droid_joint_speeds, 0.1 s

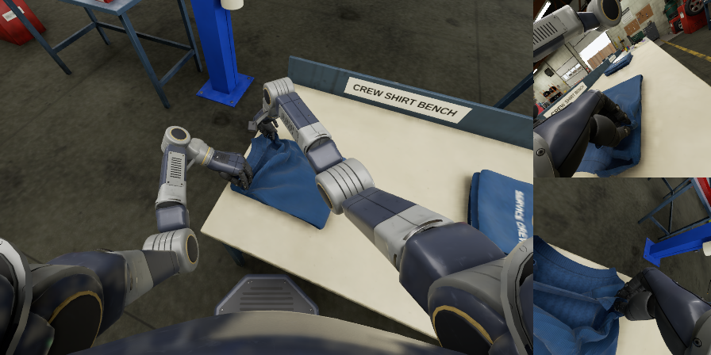R joints -15 56 -17 32 14 -65 -28, 636 -15 45, -7 -34 -94, 66 69 -30, 0, tips 15 41 125, 22 53 127, 3 52 125, -13 48 122, -28 50 109. L joints -3 27 14 60 52 -107 -97, 438 70 45, -16 -39 -91, 10 91 -41, 0, tips 14 -38 124, 22 -52 126, 2 -50 126, -12 -49 122, -28 -50 110. Torso joints 641. Base. Head 0 60. Camera 101 0 685, 49 0 -87, 0 -100 0

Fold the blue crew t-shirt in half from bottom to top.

[0.00, 0.00, 0.00, 0.00, 0.00, 0.00, 0.00, 0.86, -0.009, -0.134, 0.029, 0.003, 0.073, 0.010, 0.003, 0.053, 0.005, 0.000, 0.070, 0.004, 0.005, 0.038, -0.004, 0.00, 0.00, 0.00, 0.00, 0.00, 0.00, 0.00, 0.85, -0.008, 0.118, 0.029, 0.004, -0.077, 0.010, 0.001, -0.074, 0.005, 0.004, -0.041, -0.004, 0.002, -0.051, 0.000, 0.000, 0.000, 0.000, 0.00, 0.00, 0.00]
